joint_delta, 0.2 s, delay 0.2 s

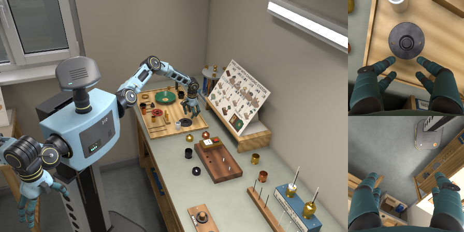R joints 37 135 -9 116 -42 102 102, 271 -388 425, 0 0 -100, 0 100 0, 112, tips 19 -66 131, 19 66 131, -19 66 131, -19 -66 131. L joints 36 109 -84 73 -56 54 115, 194 707 60, -1 0 -100, -95 32 1, 41, tips 19 29 131, 19 -29 131, -19 -29 131, -19 29 131. Torso joints 766. Base. Camera 895 -659 1175, -42 69 -59, 85 52 0

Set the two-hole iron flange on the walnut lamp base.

L511516498530484499371500t500500500i500500500m500500500r500500500
